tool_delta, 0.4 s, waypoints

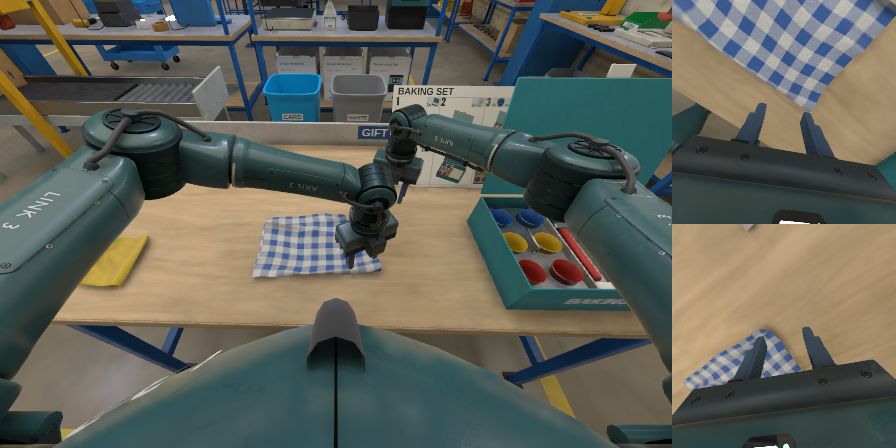R 144 459 506, -2 100 3, 94 3 -34, 51. L 57 463 307, -1 100 6, 90 -2 43, 49. Base. Head 0 49. Camera 551, 0 75 66, 100 0 0

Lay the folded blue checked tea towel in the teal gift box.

R475470530502497456500 L493559531503501544500 E501500
